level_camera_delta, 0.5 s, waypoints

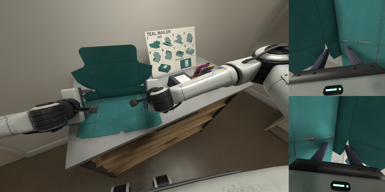R 12 372 397, -15 60 78, -9 -80 60, 73. L -283 372 342, -13 60 79, 11 80 -59, 71. Base. Head -10 46. Camera 420, 0 72 70, 100 0 0

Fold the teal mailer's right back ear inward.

R500496506484500495518 L498514504483500498503 B500500500 E501500
